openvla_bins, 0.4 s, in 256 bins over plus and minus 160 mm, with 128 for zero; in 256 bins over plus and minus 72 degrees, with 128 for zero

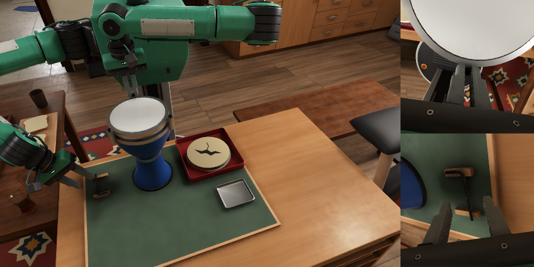R -373 149 868, 52 51 69, -80 58 16, 43. L -204 -127 823, 4 73 68, -95 23 -20, 8. Base. Camera 753, -4 -74 -68

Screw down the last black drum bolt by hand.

128 128 128 128 128 128 99 128 128 128 130 184 180 0 128 128 128
